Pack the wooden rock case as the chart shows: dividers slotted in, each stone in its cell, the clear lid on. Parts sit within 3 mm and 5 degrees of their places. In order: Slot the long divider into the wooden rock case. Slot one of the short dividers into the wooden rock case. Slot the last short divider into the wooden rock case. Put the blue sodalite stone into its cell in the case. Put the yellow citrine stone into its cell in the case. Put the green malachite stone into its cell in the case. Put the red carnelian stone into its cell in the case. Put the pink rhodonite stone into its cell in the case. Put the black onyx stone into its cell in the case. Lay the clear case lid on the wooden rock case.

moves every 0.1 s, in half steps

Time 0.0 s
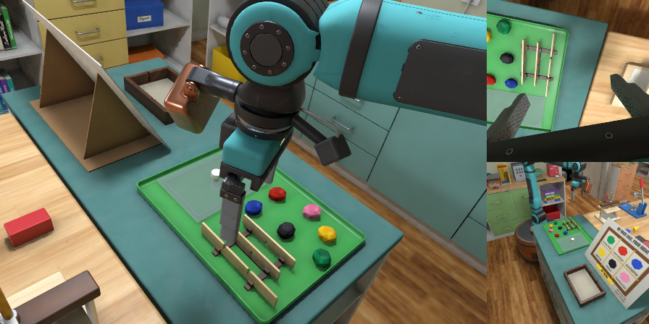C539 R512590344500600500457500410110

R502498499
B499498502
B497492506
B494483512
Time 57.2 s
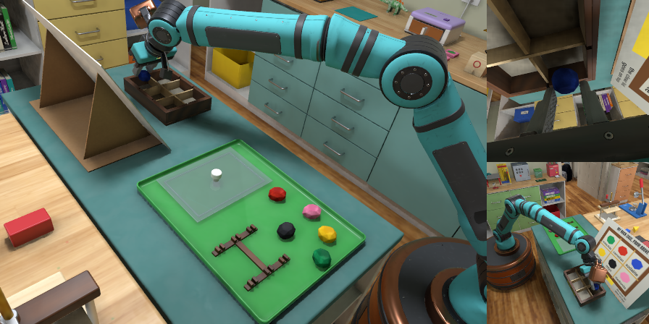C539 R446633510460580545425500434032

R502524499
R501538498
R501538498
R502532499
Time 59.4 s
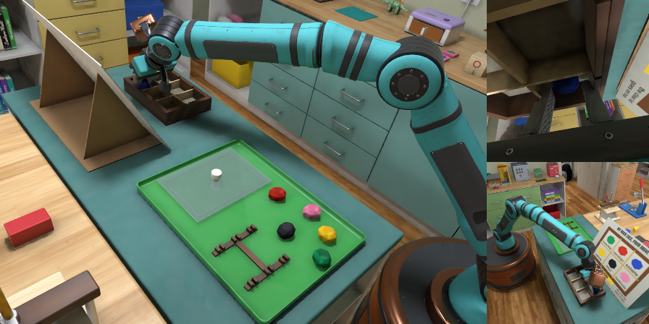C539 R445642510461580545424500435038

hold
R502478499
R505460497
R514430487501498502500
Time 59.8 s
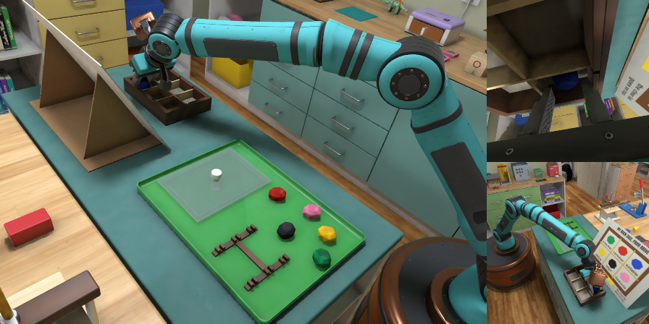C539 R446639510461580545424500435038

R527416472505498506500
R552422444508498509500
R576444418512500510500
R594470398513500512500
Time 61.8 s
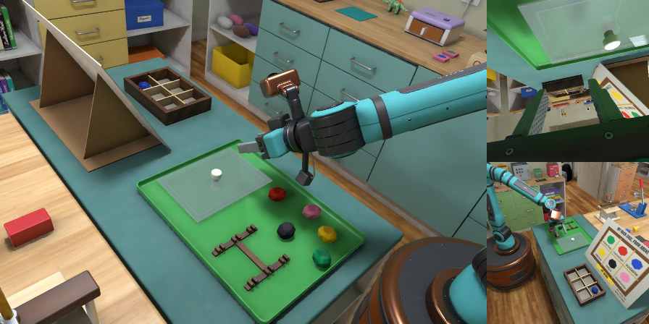C539 R522626424445562556428499430054

R604498386486498485500
R604498386486498483500
R606500387484498483500
R604504386484496483500
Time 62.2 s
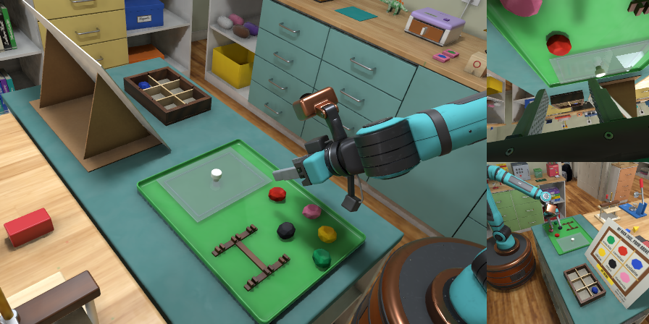C539 R540626404450570550429500429054

R601514390484498483500
R589532403486498485500
R571550421487498486500
R544558450
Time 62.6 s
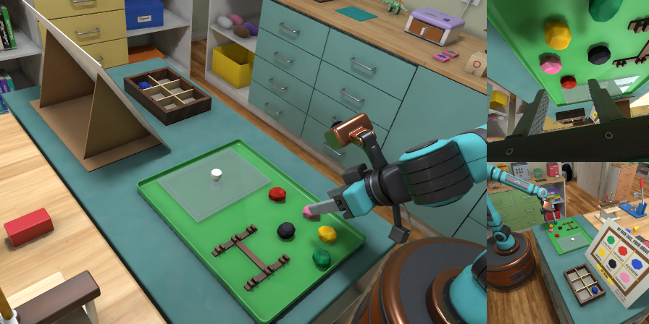C539 R554629388455577545430500429054

R522550475
R507530492497500497500
hold
R502502501
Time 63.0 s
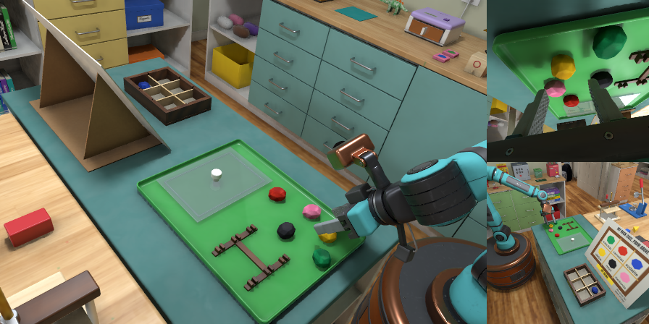C539 R558638383457580542430500428054

hold
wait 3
R500498500
hold
hold
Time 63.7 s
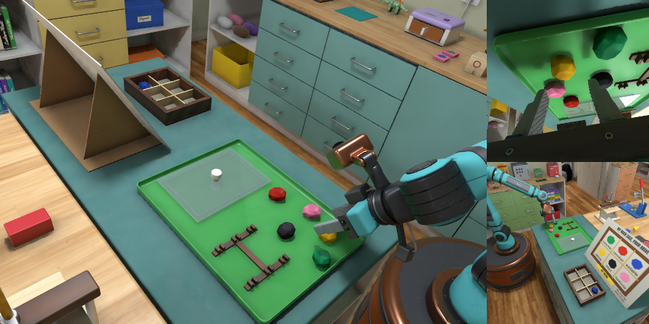C539 R558638383457580542430500428054

R502512501
R502524501
R502530501
R502524501
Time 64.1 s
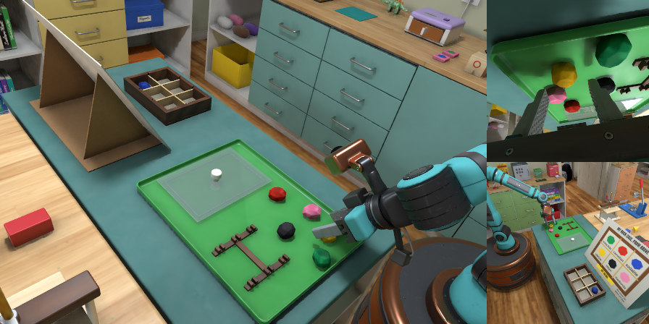C539 R558641383457580542430500428054

hold
hold
hold
R502498501500500500460
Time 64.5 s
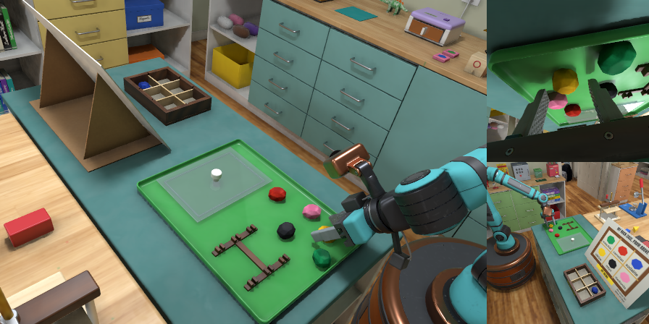C539 R558643383457580542430500428054

R502498501500500500460
R502498501500500500460
R502498501500500500466
R502496501
R502482501
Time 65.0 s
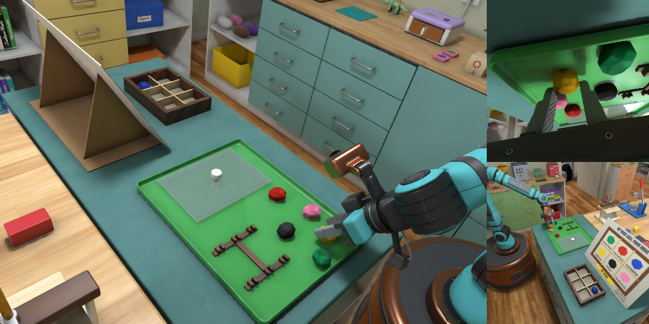C539 R558643383457580542430500428033

R499462502
R493430510503500503500
R482406526506500508500
R463404556511502512500
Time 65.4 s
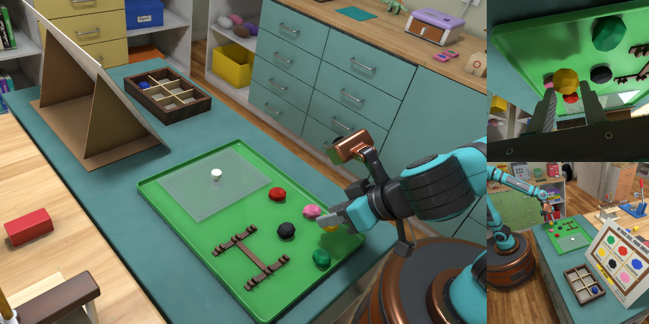C539 R557633385456579543430500428033

R442420583514502515500
R425450607516502517500
R416472617516502517500
R415488621516504517500
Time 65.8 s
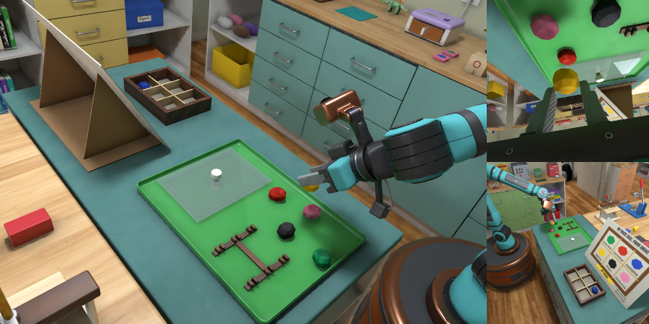C539 R547623399451572549430500429033

R415496621516504517500
R417498620514502515500
R417498620513502512500
R417498620510502509500
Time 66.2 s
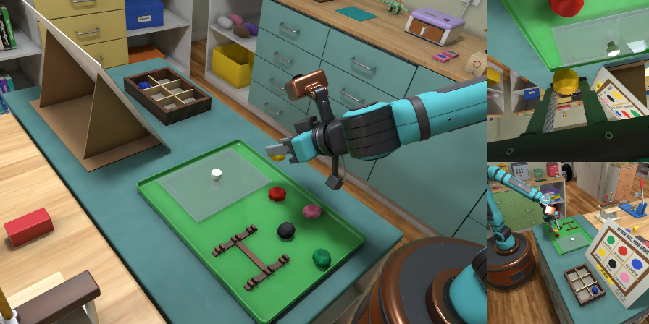C539 R532623420446564555429500430033

R415498619507504506500
R417498620
R418498618500504500500
R418498616495502496500
